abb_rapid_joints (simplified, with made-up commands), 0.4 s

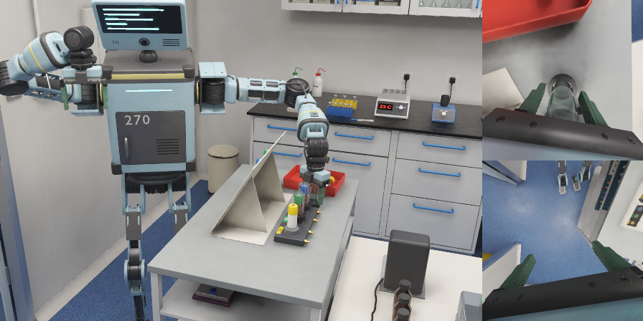R joints 122 38 -73 101 -66 115 -110, 389 -187 432, 0 0 -100, 0 100 0, 110. L joints 87 89 -102 92 -91 65 125, 321 599 34, -1 0 -100, 84 54 -1, 64. Torso joints 506. Base. Camera 1971 82 840, -92 13 -36, 14 99 1
T_ROB_R: MoveAbsJ [121.8,38.2,-73.1,100.5,-65.7,115.0,-109.7], v10, fine, tool0;
T_ROB_R: g_MoveTo 110.0;
T_ROB_L: MoveAbsJ [86.7,89.5,-101.7,92.3,-90.9,65.0,125.5], v10, fine, tool0;
T_ROB_L: g_MoveTo 64.1;
Set_torso [505.8];
Set_base [0.0,0.0,0.0];

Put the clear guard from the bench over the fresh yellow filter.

T_ROB_L: g_MoveTo 28.1;
Set_base [-0.1,0.0,0.0];
